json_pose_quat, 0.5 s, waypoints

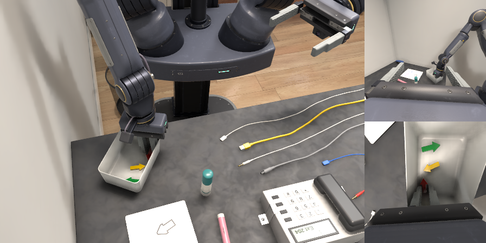R 431 -183 798, 11 7 -99, -28 -96 -9, 18. L 388 144 1121, 47 -88 -7, -88 -47 -4, 110. Camera 928 -139 1562, -60 5 -79, 9 100 0
{"right": {"position": [0.431, -0.183, 0.798], "rotation": [0.041, -0.988, 0.144, -0.048], "gripper": 0.018}, "left": {"position": [0.388, 0.144, 1.121], "rotation": [0.337, 0.620, -0.388, 0.593], "gripper": 0.110}}

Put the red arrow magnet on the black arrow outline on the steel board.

{"right": {"position": [0.430, -0.183, 0.799], "rotation": [0.041, -0.988, 0.139, -0.048], "gripper": 0.000}, "left": {"position": [0.387, 0.144, 1.121]}}
